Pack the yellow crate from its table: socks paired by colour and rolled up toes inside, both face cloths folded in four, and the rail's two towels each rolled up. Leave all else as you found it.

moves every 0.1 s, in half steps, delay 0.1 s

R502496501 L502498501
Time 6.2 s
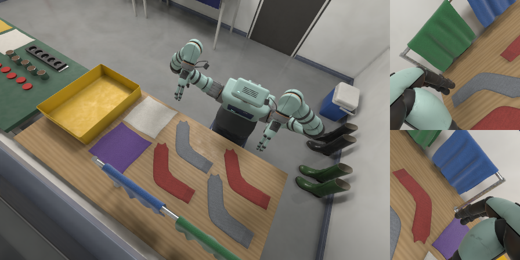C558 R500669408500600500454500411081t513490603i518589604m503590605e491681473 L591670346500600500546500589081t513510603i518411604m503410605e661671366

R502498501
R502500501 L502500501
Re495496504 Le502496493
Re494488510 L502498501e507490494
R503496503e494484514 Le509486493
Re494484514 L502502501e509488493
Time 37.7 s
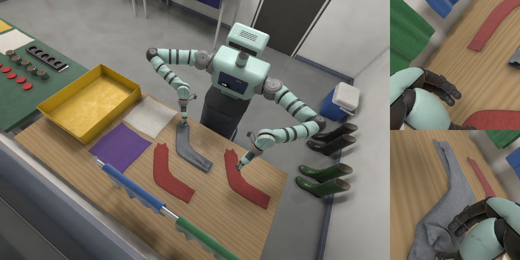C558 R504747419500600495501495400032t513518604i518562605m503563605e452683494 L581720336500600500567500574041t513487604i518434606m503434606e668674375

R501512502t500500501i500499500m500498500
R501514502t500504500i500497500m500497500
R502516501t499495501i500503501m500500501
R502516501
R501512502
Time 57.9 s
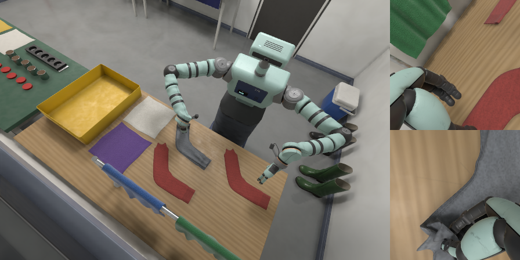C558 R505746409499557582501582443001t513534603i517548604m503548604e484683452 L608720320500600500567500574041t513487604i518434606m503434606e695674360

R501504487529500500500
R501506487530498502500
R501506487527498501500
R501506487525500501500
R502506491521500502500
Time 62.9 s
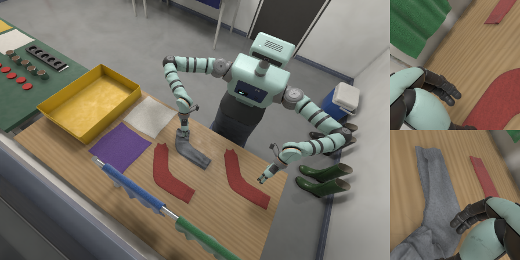C558 R506737392499599515502515401049t512509605i518570605m503570605e479681478 L608720320500600500567500574041t513487604i518434606m503434606e695674360

hold
hold
R499500511492502500500t500499500i500501500m500501500
R495504520483502499500t500498500i500502500m500502500
R495506526477500498500
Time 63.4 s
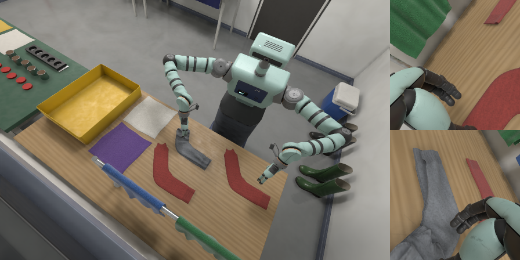C558 R505737394500600508501508400051t512508605i518571605m503571605e479680483 L607720320500600500567500574041t513487604i518434606m503434606e695674360

R496510530473500499500t500498500i500502500
R496512530471500500500
R497514526469500500500m500501500
R499516519469500500500t500499500i500501500
R500518515473500499500
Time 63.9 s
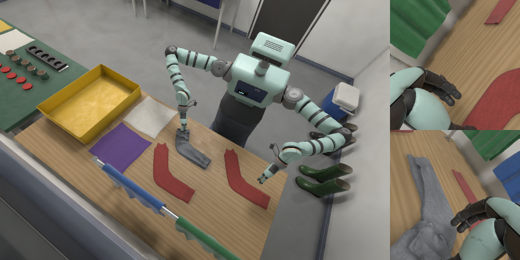C558 R504741400500598480501480402054t512506605i518573605m503573605e481678498 L608720320500600500567500574041t513487604i518434606m503434606e695674360

R501520510485500498500
R502522506
R502522501498500501500
R502522499
R501522502
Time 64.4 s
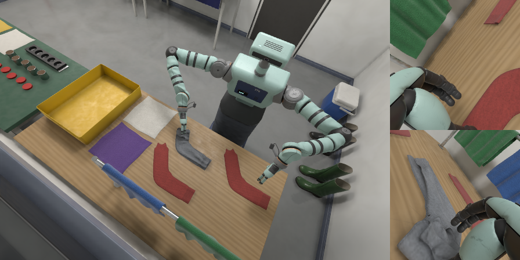C558 R504747401501596473501473404055t512506605i518573605m503573605e482682500 L607720320500600500567500574041t513487604i518434606m503434606e695674360

R501522504
R501516502
R501512502t500502500i500498500m500498500
R501506502498500501500t500504500i500496500
R502500501494500500500t500502500i500497500
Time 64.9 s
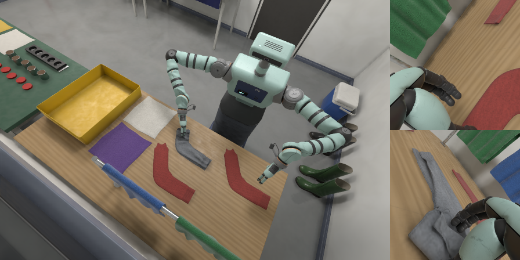C558 R504753401501596473501473404052t512507605i518571605m503572605e481687499 L607720320500600500567500574041t513487604i518434606m503434606e695674360

R502498501492500500500t500503500i500497500m500499500
R501498502492500500500t501511499i500493500m500496500
R501498502492500500500t500504500i500496500m500495500
R501498502492500500500t500504500i500495500m500495500
R502498501494500500500t500501500m500495500
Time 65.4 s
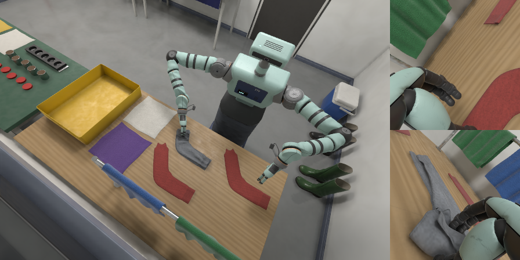C558 R504753401501594465501465406040t513514604i518565605m503567605e482691502 L607720320500600500567500574041t513487604i518434606m503434606e695674360

R502498501494500500500t500505500i500497500m500499500
R502500501492500500500t501515497i500491498m500497499
R501498502492500500500t501518496i500488498m500495499
R501498504492500500500t500499500i500500501m500498500
R503498503492500500500t499497502i500500502m500496501
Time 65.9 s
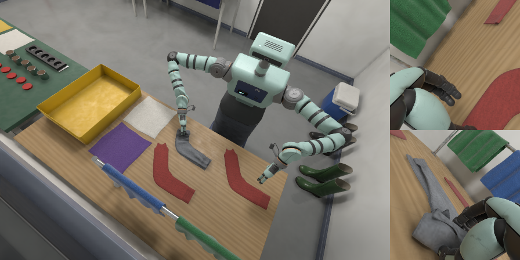C558 R504753400501591459501459409018t514528602i518555604m503561604e483695505 L607720320500600500567500574041t513487604i518434606m503434606e695674360

R501498502492500500500i500501501m500497501
R501498502492500500500t500501501i500495500m500496500
R501498502492500500500t500503500m500495500
R501498502494500500500m500495500
Rt500505499i500496499m500499500
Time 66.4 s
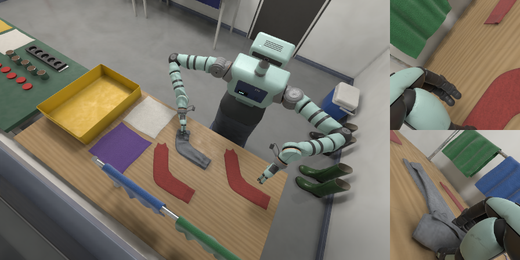C558 R504753400502588453501453412018t513524604i518553605m503556605e485700509 L607720320500600500567500574041t513487604i518434606m503434606e695674360

Rt501515495i500490496m500496498
Rt502521492i499486495m500494497
Rt501514495i499491497m500495498
Rt501508498i500494499m500498500
Rt500501500i500498500m500502501
Rt500499501i500499500m500502501
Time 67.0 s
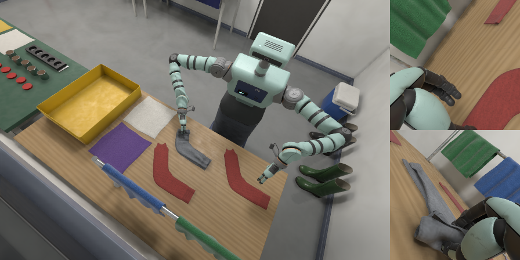C558 R504753400502588453501453412005t513533603i518549604m503552604e485700509 L607720320500600500567500574041t513487604i518434606m503434606e695674360

Rt500495502i500502501m500502501
hold
hold
Ri500499500
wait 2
R502496501502500501500
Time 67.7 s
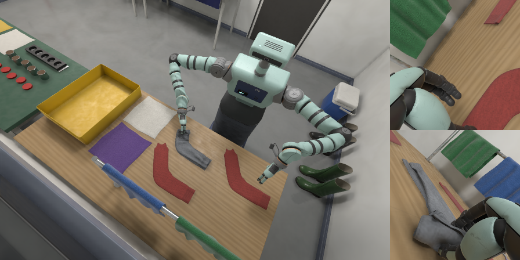C558 R504753400502588453501453412011t513528605i517549605m503553605e485700509 L607720320500600500567500574041t513487604i518434606m503434606e695674360

R504496499507500502500t500501500i500501500m500498500
R503494497511500501500t500503499i500499499m501500500
R503492497515500500500t500507498i500496499m500499500
R501492498521500502500t501511497i500493498m500498499
R501490496525500501500t501513496i500492498m500497499
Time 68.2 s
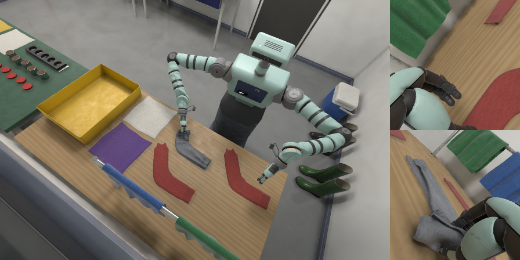C558 R504753400500593464501464407006t513532604i518548605m503552605e482692502 L607720320500600500567500574041t513487604i518434606m503434606e695674360

R500486494532498501500t501511496m500497499
R500486494535498500500t501509497
R502484491537498500500t500502499i499497499m500500501
R504484491537498500500
R504484491537498500500
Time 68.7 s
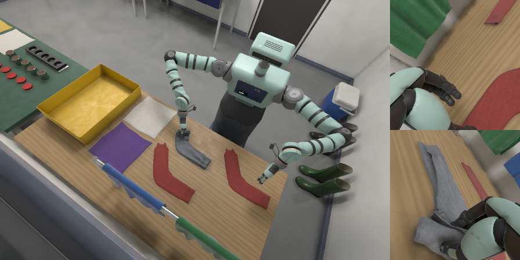C558 R504750398499600492503492400005t513532604i518548605m503551605e480683492 L607720320500600500567500574041t513487604i518434606m503434606e695674360

R503484489537498500500t500500501i500499500m500501500
R503486489537498500500
R503488489537498500500t500501500
R503490487536500502500i500498500m500499500
R501494487536500502500
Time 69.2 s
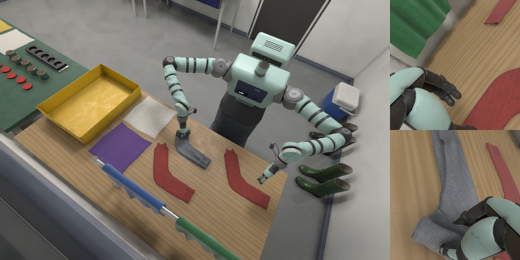C558 R504747396498595530504530405007t512530604i517548605m503552605e479683473 L607720320500600500567500574041t513487604i518434606m503434606e695674360

R501496487536498502500
R503498489536498502500
R503500489536498502500
R503500487534496503500i500499500
R502498485535496505500
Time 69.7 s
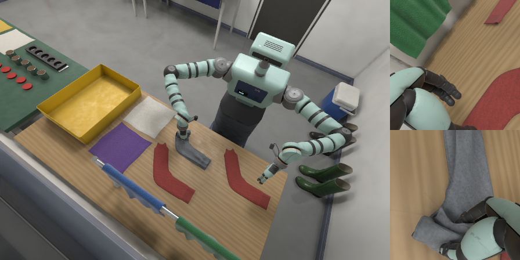C558 R505747393495580560506561421006t512530604i517547606m503551605e483683454 L608720320500600500567500574041t513487604i518434606m503434606e695674360

R501500487535498505500
R501500487534498503500
R501500487536496502500
R503500487537496504500
R503502487535496505500
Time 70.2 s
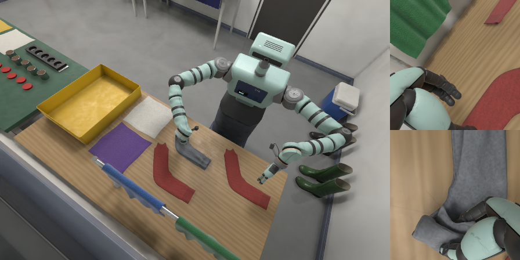C558 R505747390491554584505584446006t512530604i517547606m503551605e493684435 L608720320500600500567500574041t513487604i518434606m503434606e695674360

R501502489530498504500
R501500489528498503500
R502500493521498502500
R501498496515498502500
R500498500509498502500
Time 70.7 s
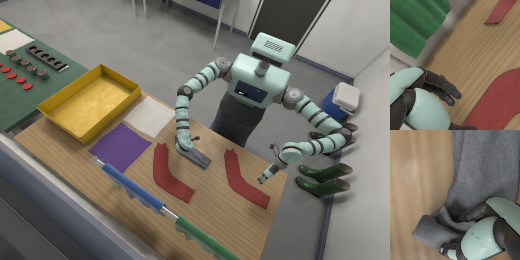C558 R505747387489532594504595468006t512530604i517547606m503551605e505687422 L608720320500600500567500574041t513487604i518434606m503434606e695673360

hold
hold
hold
hold
R502498499496498499500
R501500496491498498500
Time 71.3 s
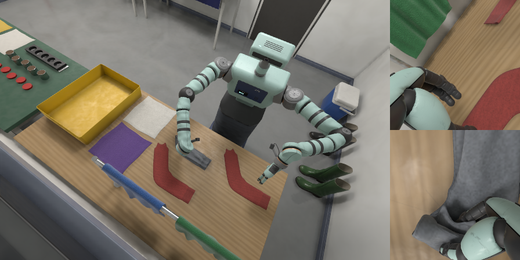C558 R505748386488532594504595468006t512530604i517547606m503551605e506688422 L608720320500600500567500574041t513487604i518434606m503434606e695674360

R501502496489498497500
R501502496487498497500
R502500493485498498500
R502500493483498499500t500501500
R501498496485498498500t501500500i500500499
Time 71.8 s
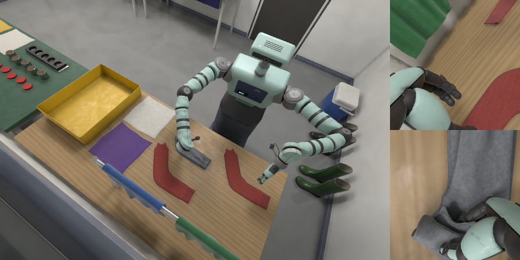C558 R505749384487543589507590458006t512530604i517547606m503551605e503688424 L608720320500600500567500574041t513487604i518434606m503434606e695674360

R501496498487498497500t500498500i500502499
R500496500489498497500t500495500i500506500m500503500
R501496502489500499500t500497500i500504500m500501500
R502494501489500499500t500494500i500507500m500505500
R500494500489498499500t500498500i500503500m500502500
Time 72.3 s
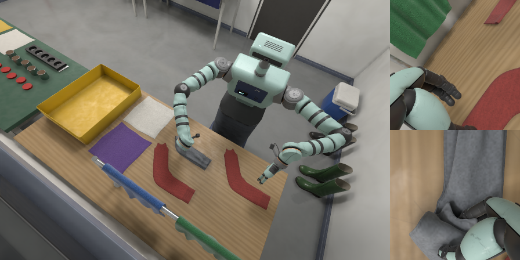C558 R505749383486554583509584447014t512526605i518553605m503553605e498687429 L608720320500600500567500574041t513487604i518434606m503434606e695674360

R500494500491498498500t500494500i500506500m500506500
R500494500491500498500t500498500i500502500m500502500
R503492495489500497500t500494500i500505500m500505500
R502490491487498497500t500498500i500502500m500502500
R502488485485498498500t501495500i500505500m500505500
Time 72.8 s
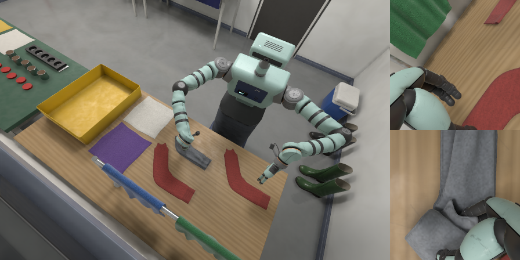C558 R506748381486562577511578439027t512520604i518559605m503559605e496686432 L608720320500600500567500574041t513487604i518434606m503434606e695674360

R503488482485500498500t501498500i500502500m500502500
R501486483485500498500t500495500i500505500m500504500
R502484485484498496500t500498500i500502500m500502500
R502482491482498497500t500495500i500504500m500504500
R501482498481498497500t500498500i500501500m500502500
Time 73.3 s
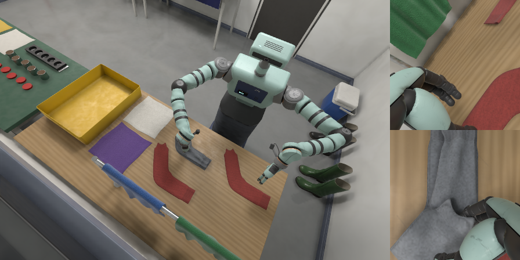C558 R506745375487573567514568428036t513516604i518564605m503564605e494685434 L608720320500600500567500574041t513487604i518434606m503434606e695674360

R501482502476498494500t500495500i500504500m500504500
R500482506473498493500t500498500i500502500m500502500
R500480506471498494500t500495500i500505500m500504500
R500480506471498494500t500498500i500502500m500502500
R498480509471496492500t500495500i500504500m500504500
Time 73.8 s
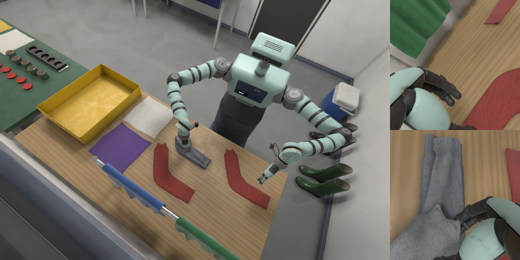C558 R506741375490589545519546413045t512510605i518569605m503568605e487685446 L608720320500600500567500574041t513487604i518434606m503434606e695674360

R499478511471496492500t500498500i500502500m500502500
R499478513471498494500t500495500i500504500m500504500
R499478513471498494500t500498500i500502500m500502500
R499478513473496493500t500496500i500504500m500504500
R500480515476496494500
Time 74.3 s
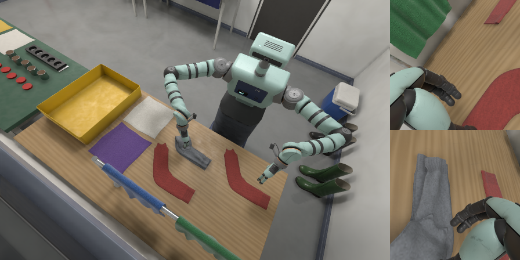C558 R506736377495597522524522405053t512506605i518572605m503572605e482685458 L608720320500600500567500574041t513487604i518434606m503434606e695674360

R501482512480498495500t500497500i500503500m500503500
R501486510486500496500
R502492506493500498500
hold
hold
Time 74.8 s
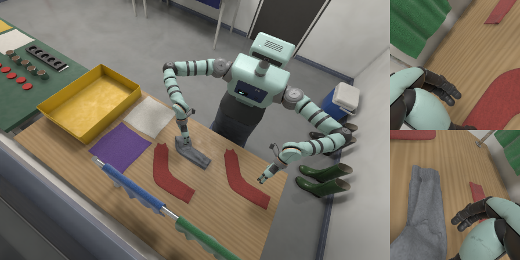C558 R506734378498600508525509404059t512504605i518575605m503575605e480685468 L608720320500600500567500574041t513487604i518434606m503434606e695674360

R501498502
Rt500498500i500502500m500502500
R498502509496500499500
R497508513491502498500t500497500i500503500m500503500
R497512518487502497500t500497500i500503500m500503500
R496514522482502497500t500497500m500503500
R496516522482502495500t500496500i500504500m500504500
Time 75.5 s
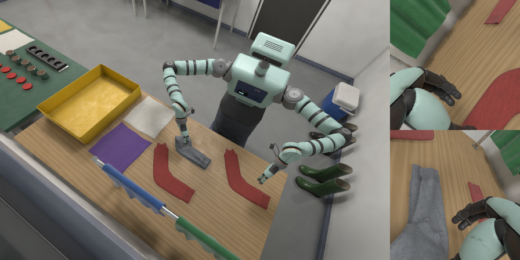C558 R505736381499600501525501403066t512500605i518579606m503579605e479686475 L608720320500600500567500574041t513487604i518434606m503434606e695674360

R496518522482502495500i500503500
R497518518482502497500t501495500i500504500m500505500
R499518511482502497500
R500520506489502497500
R501522504
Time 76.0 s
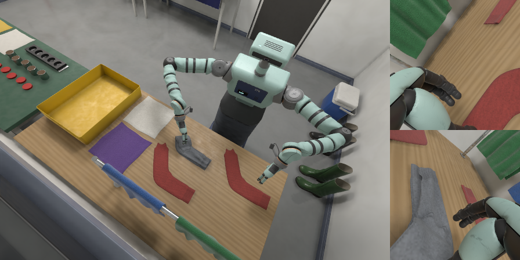C558 R504742384503599484522484404078t513494605i518584605m503585605e479689484 L608720320500600500567500574041t513487604i518434606m503434606e695674360

R502522501
R502520499
R502520501
R501520502
R501518502
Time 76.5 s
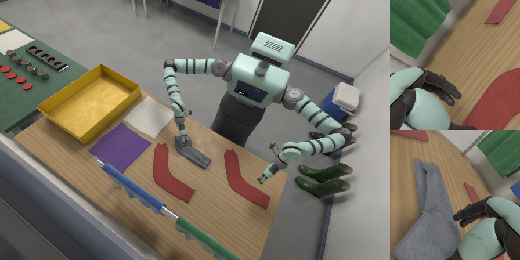C558 R504748384504599484522483404079t513494605i518584605m503585605e479693483 L607720320500600500567500574041t513487604i518434606m503434606e695674360

R501516502
R502512501
R502510501t500502500i500498500m500497500
R501504502496500499500t500504501m500499500
R501498504494500500500t500511502i500493501m500496500
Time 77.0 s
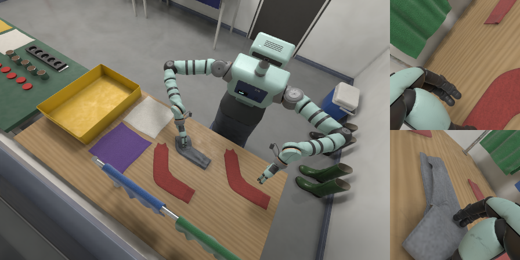C558 R504753384504599483522483404076t513495605i518583606m503584605e480695483 L607720320500600500567500574041t513487604i518434606m503434606e695674360

R501496504494500500500t500503500i500497500m500496500
R501498502493500498500i500497500m500495500
R501498502491500498500t499498498i500498499m500495500
R501498502491500498500t499501499i500497499m500495500
R501498504493500498500t499503500i500497500m500495500
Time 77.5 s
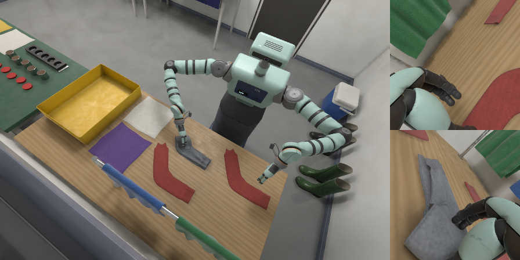C558 R504753384505597477522477405066t513499605i518578606m503578605e480696485 L608720320500600500567500574041t513487604i518434606m503434606e695674360

R501498502493500498500t500505500i500495500m500495500
R502500501491500498500t500505500i500495500m500495500
R502500501491500498500t500507500i500495500m500495500
R502502501491500498500i500495500m500495500
R501502502491500498500t500508500i500495500m500495500
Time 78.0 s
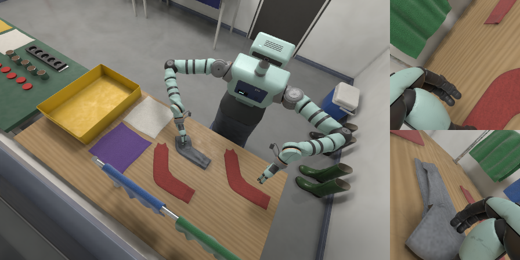C558 R504752385507595470521469407054t513504604i518571605m503570605e480697488 L608720320500600500567500574041t513487604i518434606m503434606e695674360

R501502502493500498500t500505500i500495500m500496500
R502502499491500498500t500507500i500495500m500495500
R502502499491500498500t500505500i500495500m500496500
R502502501491500498500t500508500i500495500m500495500
R502500501491500498500t500505500i500496500m500496500
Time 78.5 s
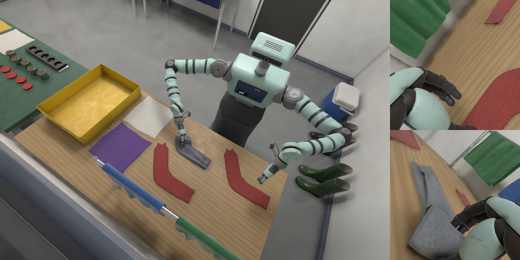C558 R504752385508593464521463409039t513512604i518563605m503563605e481699490 L608720320500600500567500574041t513487604i518434606m503434606e695674360

R502500501491500498500t500506500i500495500m500495500
R501500502491500498500i500496500m500495500
R501500504491500498500t500506500i500495500m500495500
R502498501492500500500t500504500i500495500m500495500
R502498501494500500500t500503500m500497500
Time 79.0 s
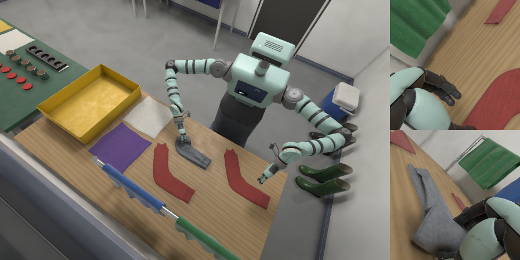C558 R504753385510590457520456413024t513520604i518556605m503556605e481701492 L608720320500600500567500574041t513487604i518434606m503434606e695674360

Rt500504500i500498500
R502498501498500499500t500504500
Rt500507499i500494499m500496499
Rt501516495i499487496m500493498
Rt502518494i499486495m500492497
